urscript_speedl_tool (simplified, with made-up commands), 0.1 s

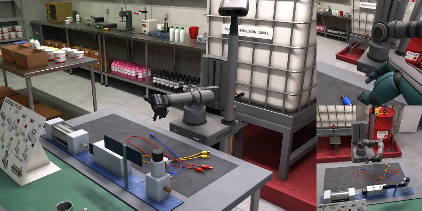R -14 692 1693, -40 81 44, 76 2 65, 13, tips 12 21 105, 13 57 106, 5 37 62. Base. Camera 1696, -1 34 94, 100 2 0

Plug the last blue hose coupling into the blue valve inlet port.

speedl(in_tool([-0.064, -0.016, 0.067, -0.37, 0.38, 0.49]), a=5)
rq_move(215)
set_thumb([0.000, 0.000, 0.000])
set_index([0.000, 0.000, 0.000])
set_middle([0.000, 0.000, 0.000])
set_base([0.000, 0.000, 0.00])
